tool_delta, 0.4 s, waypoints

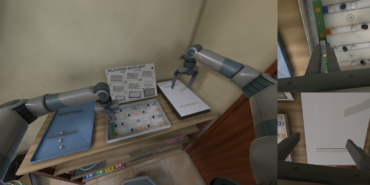R 328 436 571, 0 100 0, 99 0 14, 128. L -183 559 355, 0 100 0, 97 0 25, 13. Base. Camera 610, 0 66 75, 100 0 0

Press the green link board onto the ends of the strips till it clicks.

R500500500 L500499522500501500487 B500500500
